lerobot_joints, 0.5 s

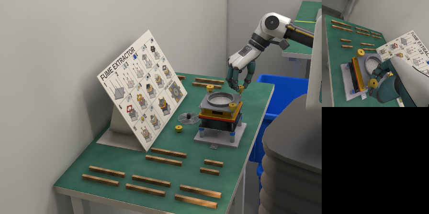R joints 5 46 111 75 -78 -43, 419 -312 168, 5 3 -100, 49 87 5, 17, tips 15 30 125, 23 62 125, 6 62 126, -11 43 56, -22 42 51. Torso joints 438. Base. Camera -214 909 893, 54 -67 -50, -80 -60 -6
{"j1.pos": 4.6, "j2.pos": 46.3, "j3.pos": 111.4, "j4.pos": 75.3, "j5.pos": -78.3, "j6.pos": -43.1, "grip.pos": 18, "thumb_x.pos": 15.0, "thumb_y.pos": 29.8, "thumb_z.pos": 124.6, "index_x.pos": 23.4, "index_y.pos": 61.6, "index_z.pos": 125.5, "middle_x.pos": 5.8, "middle_y.pos": 61.8, "middle_z.pos": 125.8, "ring_x.pos": -10.6, "ring_y.pos": 42.8, "ring_z.pos": 56.2, "little_x.pos": -22.0, "little_y.pos": 41.9, "little_z.pos": 50.9, "t1.pos": 438.4, "forward.pos": 0.0, "left.pos": 0.0, "turn_left.pos": 0.0}

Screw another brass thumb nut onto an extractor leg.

{"j1.pos": 4.3, "j2.pos": 45.8, "j3.pos": 110.9, "j4.pos": 75.0, "j5.pos": -78.1, "j6.pos": -43.8, "grip.pos": 2, "thumb_x.pos": 15.3, "thumb_y.pos": 42.7, "thumb_z.pos": 121.2, "index_x.pos": 22.5, "index_y.pos": 56.6, "index_z.pos": 124.1, "middle_x.pos": 5.7, "middle_y.pos": 54.0, "middle_z.pos": 122.8, "ring_x.pos": -10.8, "ring_y.pos": 43.1, "ring_z.pos": 56.1, "little_x.pos": -21.3, "little_y.pos": 41.1, "little_z.pos": 51.3, "t1.pos": 438.4, "forward.pos": -0.1, "left.pos": 0.0, "turn_left.pos": 0.0}
